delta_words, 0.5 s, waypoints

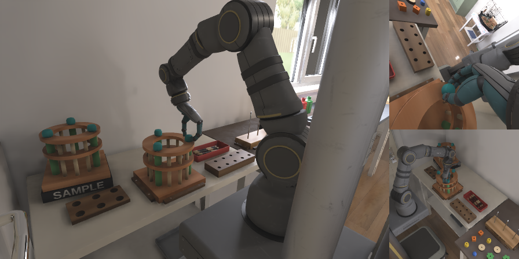R -10 271 679, -18 98 11, 85 21 -49, 21, tips 14 21 105, 20 55 105, 5 55 105. Base. Camera 442, 1 34 94, 100 -3 0

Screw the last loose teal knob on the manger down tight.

R up 25 near 2 ccw 3 open 17t499489500i500512500m500512500 B500500500
